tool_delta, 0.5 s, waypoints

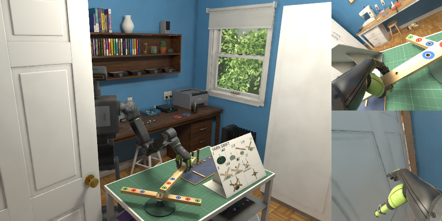R -652 351 1290, 67 50 -55, -47 -29 -83, 96, tips 15 -12 123, 21 106 124, 4 106 125, -13 107 122, -28 104 102. L 110 757 1384, -5 100 -7, -90 -1 44, 29, tips 15 -24 124, 24 -68 125, 7 -68 125, -10 -42 56, -22 -42 51. Base. Camera 886, 0 27 96, 100 -1 0

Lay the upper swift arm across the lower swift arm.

R499501499500500500500 L690545515502501478485t507456479i497525491m498522491r500500500l501501501 B500500500
